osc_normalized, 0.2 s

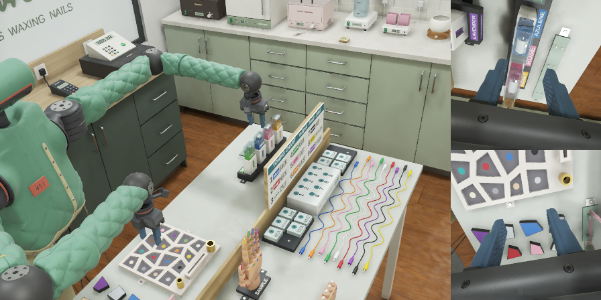R 514 -22 202, 0 0 -100, 98 -21 0, 50. L 666 688 213, 4 13 -99, -97 23 -1, 45. Base. Camera 1162 -902 1246, -31 76 -57, 94 32 -9

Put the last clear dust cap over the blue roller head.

[0.000, 0.000, 0.000, 0.000, 0.000, 0.000, 0.08, -0.131, 0.172, 0.132, 0.000, 0.000, 0.000, 0.17, 0.000, 0.000, 0.000]
